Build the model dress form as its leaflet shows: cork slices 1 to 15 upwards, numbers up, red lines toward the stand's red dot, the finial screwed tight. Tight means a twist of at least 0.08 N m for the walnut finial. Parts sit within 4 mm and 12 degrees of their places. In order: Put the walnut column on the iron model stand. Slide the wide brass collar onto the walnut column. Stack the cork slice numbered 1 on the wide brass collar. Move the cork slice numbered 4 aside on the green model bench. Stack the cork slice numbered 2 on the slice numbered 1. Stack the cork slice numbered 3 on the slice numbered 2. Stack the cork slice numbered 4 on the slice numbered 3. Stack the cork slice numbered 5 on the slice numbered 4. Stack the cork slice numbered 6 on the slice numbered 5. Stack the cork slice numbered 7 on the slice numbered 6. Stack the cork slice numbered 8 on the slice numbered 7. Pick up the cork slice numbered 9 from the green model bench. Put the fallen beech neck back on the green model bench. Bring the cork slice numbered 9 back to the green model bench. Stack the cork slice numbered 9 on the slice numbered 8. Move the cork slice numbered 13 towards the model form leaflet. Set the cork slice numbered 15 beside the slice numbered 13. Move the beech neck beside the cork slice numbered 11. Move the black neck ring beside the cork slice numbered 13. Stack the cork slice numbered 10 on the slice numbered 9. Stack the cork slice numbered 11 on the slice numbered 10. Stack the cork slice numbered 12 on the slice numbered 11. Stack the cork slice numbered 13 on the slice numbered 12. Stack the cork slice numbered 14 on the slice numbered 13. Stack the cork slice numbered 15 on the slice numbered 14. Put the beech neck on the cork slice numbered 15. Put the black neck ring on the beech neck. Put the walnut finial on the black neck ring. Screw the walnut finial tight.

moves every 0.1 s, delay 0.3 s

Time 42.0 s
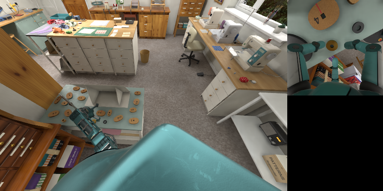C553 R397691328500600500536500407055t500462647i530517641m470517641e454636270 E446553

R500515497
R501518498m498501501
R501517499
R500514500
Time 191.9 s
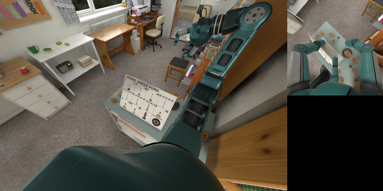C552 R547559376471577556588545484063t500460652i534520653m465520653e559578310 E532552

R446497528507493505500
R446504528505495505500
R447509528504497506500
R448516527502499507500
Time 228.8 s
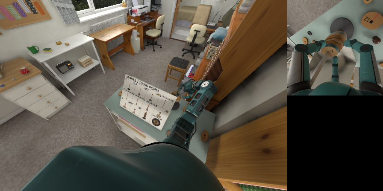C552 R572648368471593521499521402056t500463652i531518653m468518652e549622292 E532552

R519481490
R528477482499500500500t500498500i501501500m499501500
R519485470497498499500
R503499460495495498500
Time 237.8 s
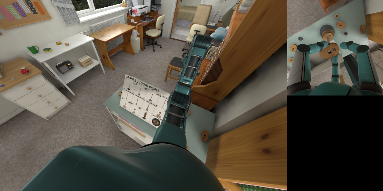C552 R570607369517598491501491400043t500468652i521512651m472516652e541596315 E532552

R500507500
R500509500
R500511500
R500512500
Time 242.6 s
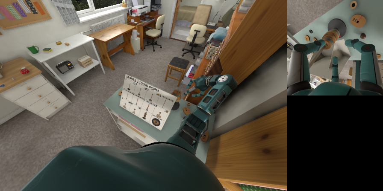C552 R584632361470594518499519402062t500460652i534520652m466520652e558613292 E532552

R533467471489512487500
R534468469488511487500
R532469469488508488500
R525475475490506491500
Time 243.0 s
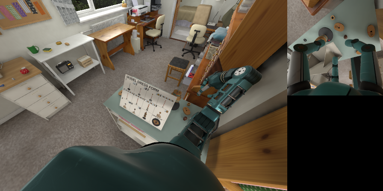C552 R599619348490599511488509401062t500460652i534520652m466520652e564607292 E532552

R517482482492504494500
R508490490
hold
hold
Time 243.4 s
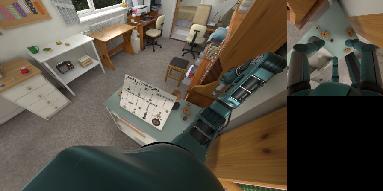C552 R612607336505600496477497403062t500460652i534520652m466520652e569597293 E532552

hold
R500500500 E492500
E470500
E438500
E404500
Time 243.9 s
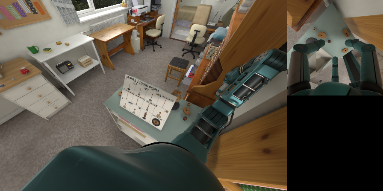C552 R613605334506600493477495403062t500460652i534520652m466520652e570595293 E532552

E378500
E363500
E364500
E379500
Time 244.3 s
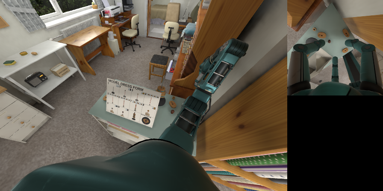C552 R581605361508600495504495400062t500460652i534520652m466520652e551595309 E516552

E407500
E443500
hold
hold
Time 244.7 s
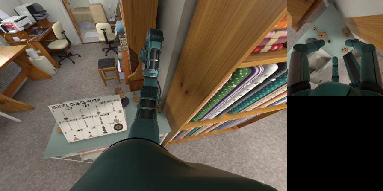C552 R500605384509600500556495418062t500460652i534520652m466520652e502595324 E484552

hold
hold
hold
hold
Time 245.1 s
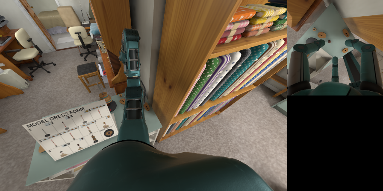C552 R479605383509600502568495426062t500460652i534520652m466520652e489595324 E476552

hold
B498500504
B496500511
B493500520
R499499499 B490500528
B486500536
R499499499 B484499543
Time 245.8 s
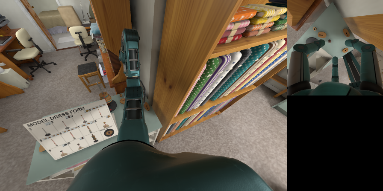C552 R479605383509600502568495426062t500460652i534520652m466520652e489595323 E476552

B481499551
R499500499 B479499556
B477499561
B475498568
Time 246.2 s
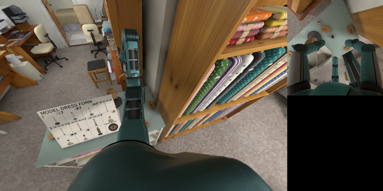C552 R479605383509600502568495426062t500460652i534520652m466520652e489595324 E476552

B473498573
R499499499 B471498575
R500499499 B470498577
B470498582
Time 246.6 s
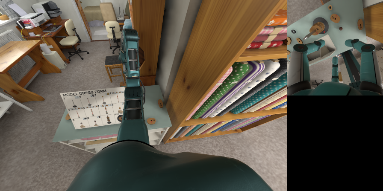C552 R478605383509600502568495426062t500460652i534520652m466520652e489595323 E476552

B469497584
B468497584
B468497583
B469497581
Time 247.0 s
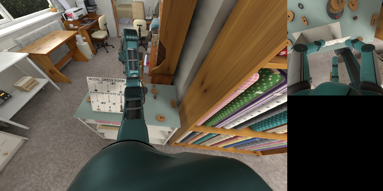C552 R478605383509600502568495426062t500460652i534520652m466520652e489595324 E476552

B470497580
B471497578
B472498575
B473498571
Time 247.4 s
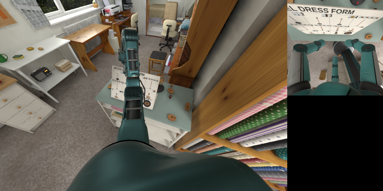C552 R478605383509600502568495426062t500460652i534520652m466520652e486595322 E476552

B474498567
B476498563
B479498556
B482498549
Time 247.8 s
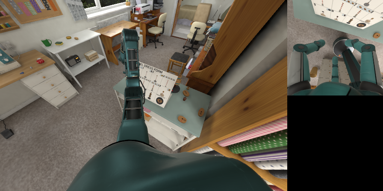C552 R478605383509600502568495426062t500460652i534520652m466520652e489595324 E476552

R501501502 B484499542
B486499536
B489499529
B493499522
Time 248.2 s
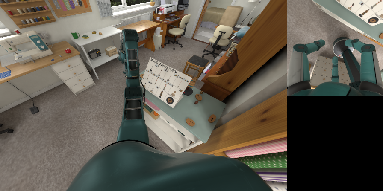C552 R478605383509600502568495426062t500460652i534520652m466520652e489595324 E476552

R501500500 B496499514
hold
B505499500
R501500501 B513499497
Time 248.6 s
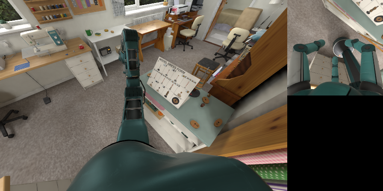C552 R478605383509600502568495426062t500460652i534520652m466520652e489595324 E476552

B522499496
B530499496
B538499494
B545499492
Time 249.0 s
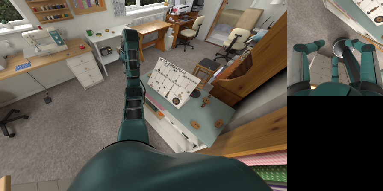C552 R479605383509600502568495426062t500460652i534520652m466520652e489595325 E476552

B551499489
B557499487
B562499485
B566500483
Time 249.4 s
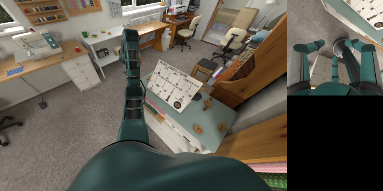C552 R479605383509600502568495426062t500460652i534520652m466520652e489595324 E476552

B569500482
B571499479
B571499477
B571499478
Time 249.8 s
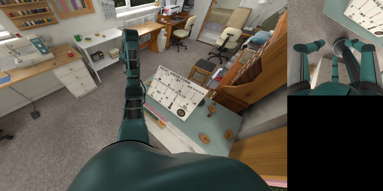C552 R479605383509600502568495426062t500460652i534520652m466520652e489595324 E476552

R501500500 B570500479
B568500479
B564500478
B559499478
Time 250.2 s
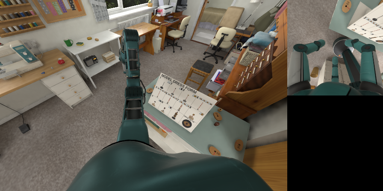C552 R479605383509600502568495426062t500460652i534520652m466520652e489595324 E476552

B554500480
B548500484
R500499498 B541500486
B533500487
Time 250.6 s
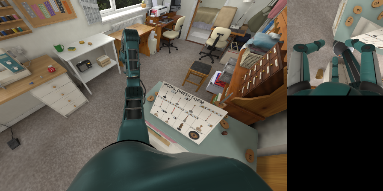C552 R479605383509600501568495427062t500460652i534520652m466520652e490595323 E476552

B525500490
B516500494
B508500497
hold
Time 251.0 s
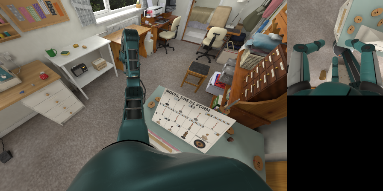C552 R479605383509600501568495426062t500460652i534520652m466520652e489595323 E476552

hold
hold
hold
hold
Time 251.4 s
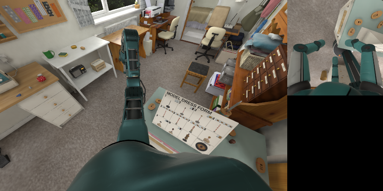C552 R479605383509600502568495426062t500460652i534520652m466520652e489595323 E476552

R507510502499505498500t500498500i502501500m498501500
R515520502498511496500
R525532502497516494500
R532541502496519492500
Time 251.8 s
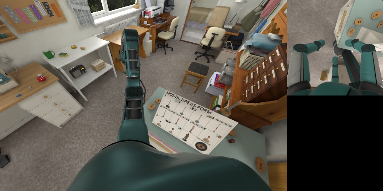C552 R479605383509600502568495426062t500460652i534520652m466520652e489595324 E476552

R536546502496519491500
R536545501496517492500
R536545499497513493500
R535545497498510494500
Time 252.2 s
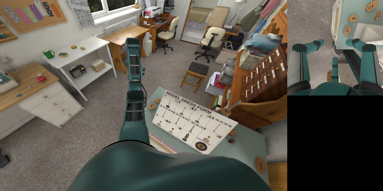C552 R489618384517598494550487414066t500459652i536521652m464521652e491601321 E476552

R536546497499509496500
R536545498499508497500
R537544497500508497500
R537543496501507496500
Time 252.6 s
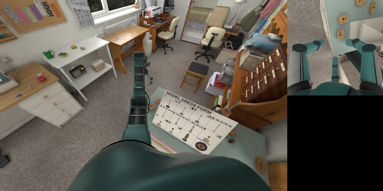C552 R504637383525596485529478407066t500458652i536521652m464521652e495609317 E476552

R539542495503507494500
R539539494504507493500
R534532494503506493500
R525524495502504494500
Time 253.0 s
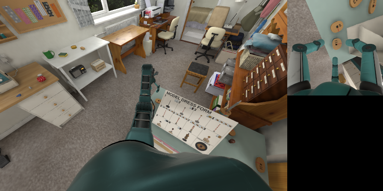C552 R520656382527594481516476404066t500458652i536521652m464521652e502616312 E476552

R515516497502502495500
R508510498
R503505499
hold
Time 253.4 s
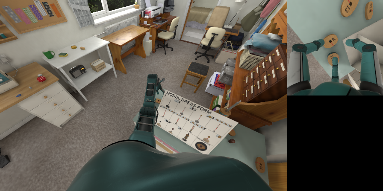C552 R535671379534592481505478403066t500458652i536521652m464521652e506621308 E476552

R500500500
hold
hold
R501507499
R503515498500501499500
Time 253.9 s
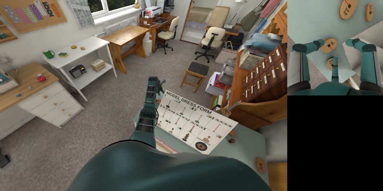C552 R537673379536592482504479402066t500458652i536521652m464521652e506622307 E476552

R504519497
R504518497
R503515498
R502511499
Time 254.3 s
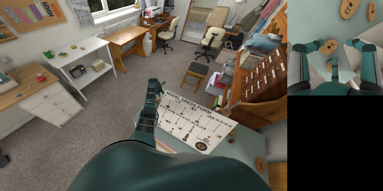C552 R538678378537591482503479402066t500458652i536521652m464521652e506622306 E476552

R501507500
R501504499
hold
hold
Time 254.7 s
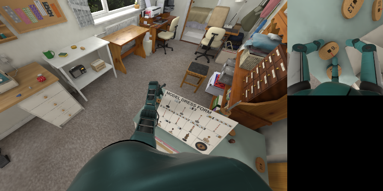C552 R539683377537591482503479402066t500458652i536521652m464521652e507623306 E476552

hold
Rt500505500i496497500m504497500
Rt500511500i491495500m509495500
Rt500502500i499499500m501499500
R500501500t500504499i494497499m506497499
R500499500
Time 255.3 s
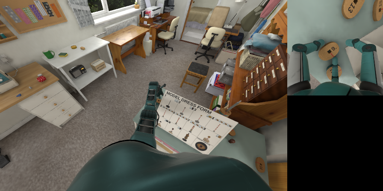C552 R539684378537591482503480402064t500460652i535520652m465520652e507623306 E476552

R500495500i495497499m506497499
R500489501t500504499i497498499m505497499
R500484500
R500482500t500505499
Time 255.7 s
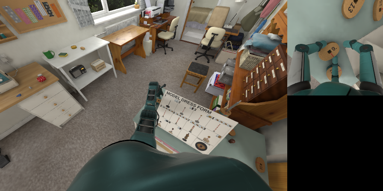C552 R539684377537591482503479402051t500465652i528516652m470517652e507623306 E476552

R500482500
R500485500
R500489500
R500494500
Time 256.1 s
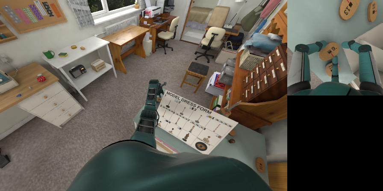C552 R539678377537591482504480402049t500465652i525515651m470517652e507623305 E476552

R500497500
hold
R500499500
hold
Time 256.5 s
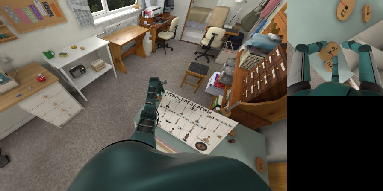C552 R539673377537591482504479402049t500466652i525515651m470517652e507623306 E476552

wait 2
R492490502501498502500
R482479505502495505500
R470467506502492506500
R463459506503489506500
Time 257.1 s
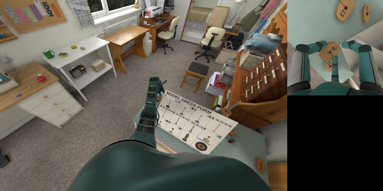C552 R539673377537591482503479402049t500466652i525515651m470517652e507623306 E476552

R458455505504487504500
R457455504505486502500
R457454503506486500500
R459453504507487500500
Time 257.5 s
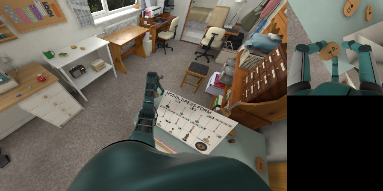C552 R528660380531594490516484403049t500466652i525515651m470517652e504623306 E476552

R461451504507489501500
R463450503507491502500m505496498
R465450502506492503500
R466449501506492504500
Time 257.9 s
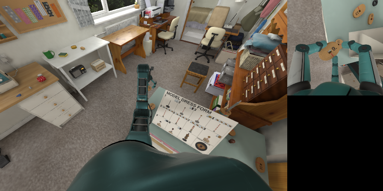C552 R510640382531595505536493407049t500466652i525515651m470517652e497621308 E476552

R467447499506492505500
R469449497505493505500
R476458496504494504500
R483470496503495503500
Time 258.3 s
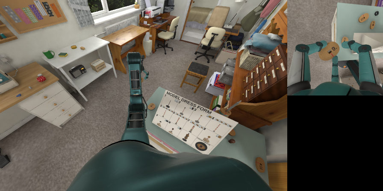C552 R494619383526595519548504412049t500466652i525515651m470517652e491614314 E476552

R491484497
hold
hold
hold
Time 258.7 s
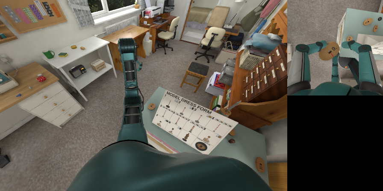C552 R483600382518594527555513418049t500466652i525515651m470517652e487605319 E476552

B498500498
B490500492
B479500482
B467501472
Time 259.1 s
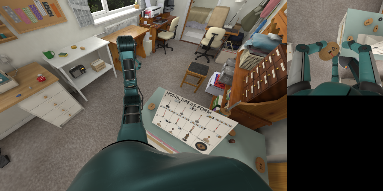C552 R483599382518595527556513418049t500466652i525515651m470517652e486604319 E476552

B458501463
R504497496t500504500m505496499 B449502456
Rm505496499 B442503450
Rt500504499m505496499 B437503445
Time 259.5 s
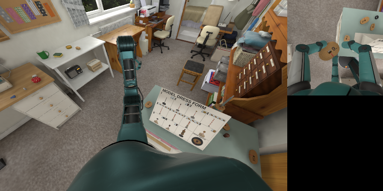C552 R483600381518595527556513418049t500466652i525515651m470517652e487604318 E476552

R500499499m505496498 B434503444
Rm505496498 B432504442
Rm505496498 B433504442
Rm504496499 B435503446
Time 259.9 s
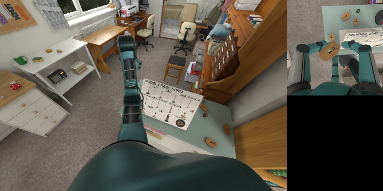C552 R483599382518595527556513418049t500466653i525515651m470517652e486604319 E476552

Rm504496499 B440503450
Rm504496499 B446503453
Rm504495499 B454502460
Rm504495499 B463501471
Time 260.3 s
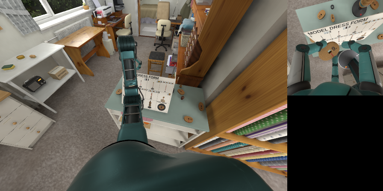C552 R483599382517595527556513418049t500465652i525515651m470517652e486604320 E476552

Rm505495498 B474501479
R497501502m505495498 B485501487
R496502502m504495498 B497501493
Rm504495499 B509501489
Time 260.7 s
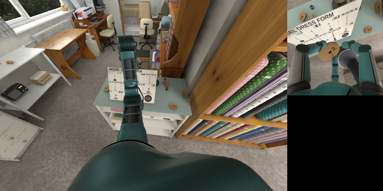C552 R483599382517595528556514418049t500466652i525515651m470517652e486604320 E476552

R498502503m504495499 B522500474
R500502504m504495499 B534499457
R502502504m504495498 B545498444
Rm504495498 B553497435
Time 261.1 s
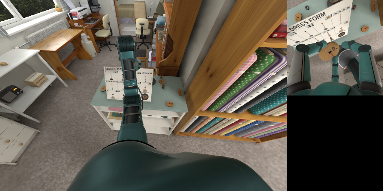C552 R482599382518594528556514418049t500465652i525515651m470517652e486605320 E476552

R501501503m504495498 B559496428
Rm504495499 B562496424
Rm504495499 B563496424
Rm504495499 B561496426
